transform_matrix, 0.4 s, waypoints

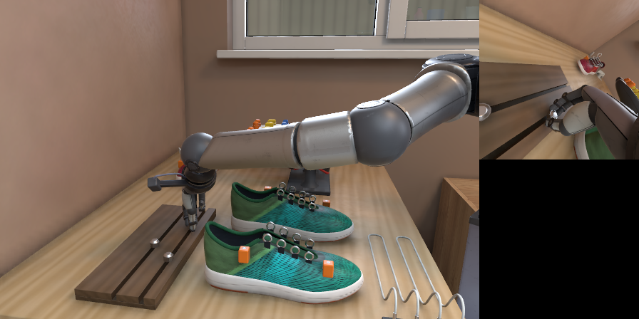R 407 -515 33, 0 0 -100, -52 -86 0, 12, tips 12 25 105, 20 49 106, 5 50 105, -8 34 56. Base. Camera 855 112 382, -66 -70 -27, -73 68 0
matrix: 0.855 -0.518 -0.002 0.407 -0.518 -0.855 -0.003 -0.515 0.000 0.004 -1.000 0.033; gripper: 0.012; thumb: 0.012 0.025 0.105; index: 0.020 0.049 0.106; middle: 0.005 0.050 0.105; ring: -0.008 0.034 0.056
base: 0.000 0.000 0.000

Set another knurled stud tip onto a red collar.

matrix: 0.871 -0.491 -0.003 0.404 -0.491 -0.871 -0.001 -0.515 -0.002 0.002 -1.000 0.064; gripper: 0.000; thumb: 0.013 0.039 0.101; index: 0.019 0.041 0.103; middle: 0.005 0.046 0.103; ring: -0.008 0.034 0.052
